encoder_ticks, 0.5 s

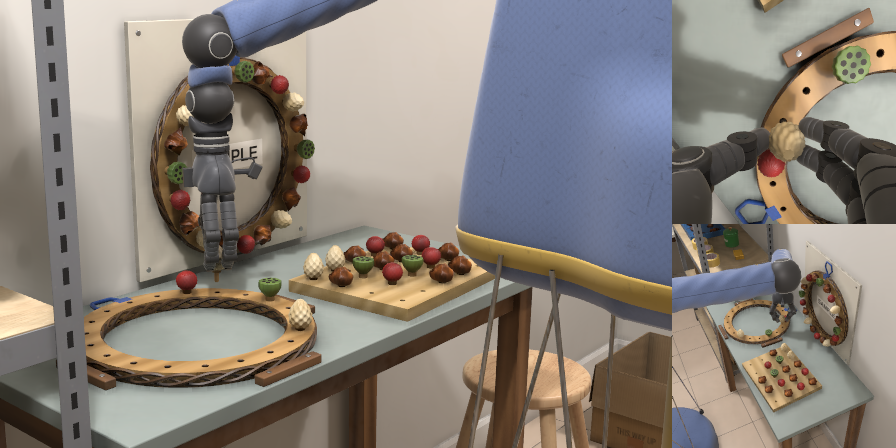R joints 95 19 -113 92 -69 6 13, 775 -14 88, -3 2 -100, -87 50 4, 24, tips 0 -24 176, 15 23 178, -15 23 178. Torso joints 742. Base. Camera -429 1027 546, 65 -72 -25, -75 -67 0
3129,2260,766,3096,1269,2113,2199,24,0,-24,176,15,23,178,-15,23,178,742,0,0,2048

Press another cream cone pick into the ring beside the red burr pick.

3111,2257,761,3087,1280,2099,2192,10,0,-9,171,15,12,174,-15,11,174,742,0,0,2048
